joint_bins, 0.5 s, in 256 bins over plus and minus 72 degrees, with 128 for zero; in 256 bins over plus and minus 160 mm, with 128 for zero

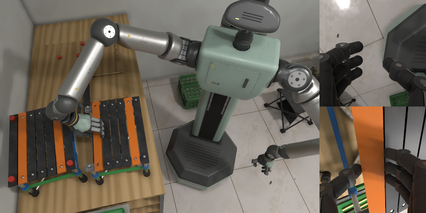R joints -37 135 3 80 -59 64 -12, 467 -498 1066, -19 35 -92, -43 81 40, 32, tips 0 -25 144, 23 24 147, 0 25 146, -23 25 147. L joints 41 55 -132 95 -4 -31 -155, 154 354 534, 0 0 -100, 0 -100 0, 30, tips 0 25 145, 23 -23 146, 0 -23 146, -23 -23 146. Torso joints 754. Base. Camera 848 -80 2050, -51 -17 -84, -31 95 0

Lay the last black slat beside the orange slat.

136 132 122 129 124 133 124 83 128 124 128 128 131 128 128 131 128 128 131 128 128 128 128 128 128 128 128 61 128 128 128 128 128 128 128 128 128 128 128 128 128 128 128 128
